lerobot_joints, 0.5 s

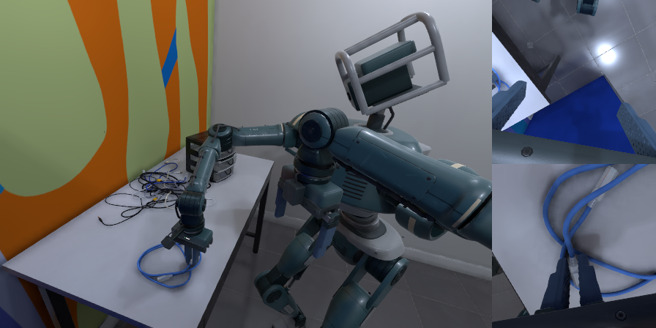R joints 84 28 -104 84 87 -73 -164, 504 -128 28, 0 0 -100, 65 -76 0, 11. L joints 114 39 -87 113 -65 99 -103, 367 125 310, 0 0 -100, 0 100 0, 110. Torso joints 323. Camera 658 380 618, -47 -77 -43, -87 47 10
{"right_j1.pos": 84.3, "right_j2.pos": 27.9, "right_j3.pos": -104.1, "right_j4.pos": 83.7, "right_j5.pos": 86.7, "right_j6.pos": -72.7, "right_j7.pos": -163.7, "right_grip.pos": 10, "left_j1.pos": 113.9, "left_j2.pos": 38.7, "left_j3.pos": -86.7, "left_j4.pos": 113.0, "left_j5.pos": -65.5, "left_j6.pos": 99.1, "left_j7.pos": -103.2, "left_grip.pos": 100, "t1.pos": 323.4}

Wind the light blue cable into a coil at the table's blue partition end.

{"right_j1.pos": 83.7, "right_j2.pos": 27.9, "right_j3.pos": -104.7, "right_j4.pos": 82.6, "right_j5.pos": 86.7, "right_j6.pos": -71.9, "right_j7.pos": -163.5, "right_grip.pos": 0, "left_j1.pos": 113.5, "left_j2.pos": 38.9, "left_j3.pos": -87.0, "left_j4.pos": 113.3, "left_j5.pos": -65.9, "left_j6.pos": 98.7, "left_j7.pos": -103.1, "left_grip.pos": 100, "t1.pos": 327.1}
